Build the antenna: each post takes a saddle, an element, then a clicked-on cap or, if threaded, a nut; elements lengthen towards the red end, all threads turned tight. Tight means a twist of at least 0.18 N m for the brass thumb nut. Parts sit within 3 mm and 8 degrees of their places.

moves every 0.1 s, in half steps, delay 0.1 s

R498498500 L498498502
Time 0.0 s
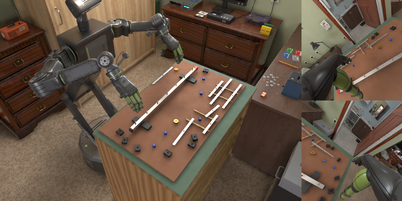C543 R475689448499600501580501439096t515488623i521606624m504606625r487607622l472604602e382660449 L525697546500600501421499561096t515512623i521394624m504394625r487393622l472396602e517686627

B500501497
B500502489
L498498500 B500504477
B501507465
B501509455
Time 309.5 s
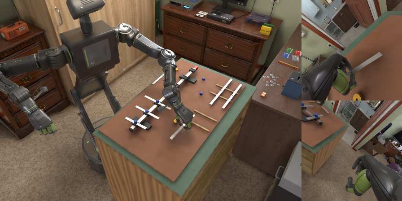C543 R373726438499600502578502437015t518526607i517568607m506543574r490540566l479539560e295679498 L540753466504600504427500568002t518466606i519443608m506456563r490459557l479459552e522702558

L479454575498552502500r500499499l500499499
L478458577498554502500
L478466577500554502500
L477472575501554504500r499498499
L477478575501554504500
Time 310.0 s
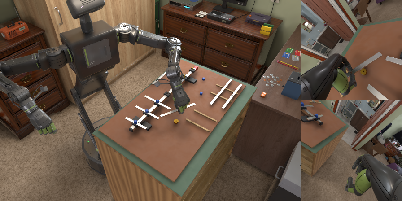C543 R373726438499600502578502437015t518526607i517568607m506543574r490540566l479539560e295679498 L534741487504600501471500596003t518466606i518443608m506455563r490458556l478458551e533697588

L479482575499556504500
L477488575501556504500
L478494577500554502500
L477498575500554502500
L477502575501554504500
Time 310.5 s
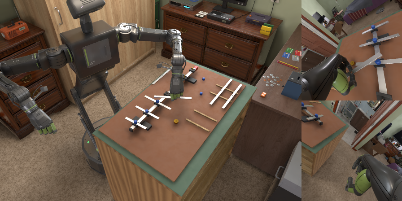C543 R373726438499600502578502437015t518526607i517568607m506543574r490540566l479539560e295679498 L527738508502600500522500597003t518466606i518443608m506455563r489457556l478458551e533694607

L479504573501552504500
L482504566500548502500
L485502552502538502500
L488502535502526502500
L493500520500514502500
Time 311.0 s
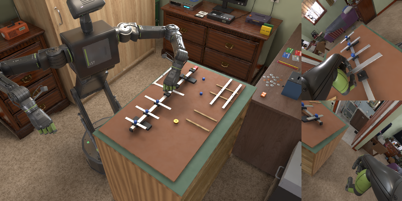C543 R373726438499600502578502437015t518526607i517568607m506543574r490540566l479539560e295679498 L522739524500600500561500580003t518466606i518443608m506455563r489457556l478458551e531692616

hold
hold
hold
L500500502
hold
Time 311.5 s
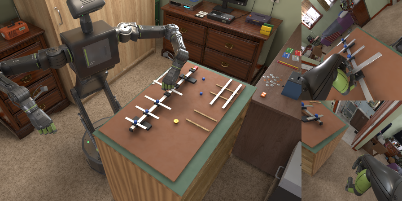C543 R373726438499600502578502437015t518526607i517568607m506543574r490540566l479539560e295679498 L521739526500600500564500577003t518466606i518443608m506455563r489457556l478458551e531692616

L500504500e502494498
L500510500502498500500
L500518500
L500524498
L500524500
